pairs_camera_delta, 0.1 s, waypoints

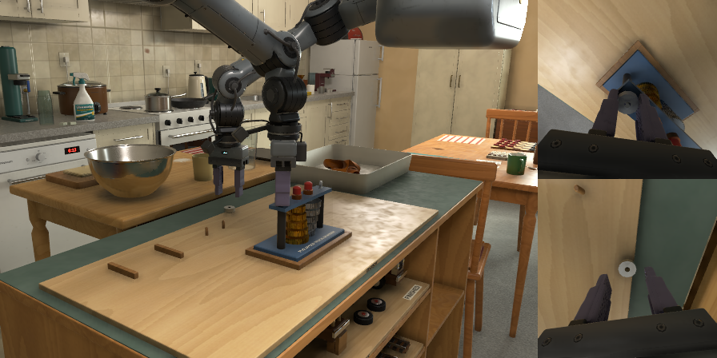R -106 31 1303, -1 97 25, -94 -10 33, 48. L 27 37 1001, -1 97 25, 2 -24 97, 27. Base. Camera 425, 1 -97 -25

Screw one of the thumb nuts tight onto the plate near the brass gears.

R: position x=+1 y=+0 z=+0 rotation rx=+0.0 ry=+0.4 rz=+0.1 | L: position x=+1 y=-1 z=+0 rotation rx=-0.3 ry=+24.5 rz=+6.2 grip=-11 | base forward=+0 left=+0 turn_left=+0.0
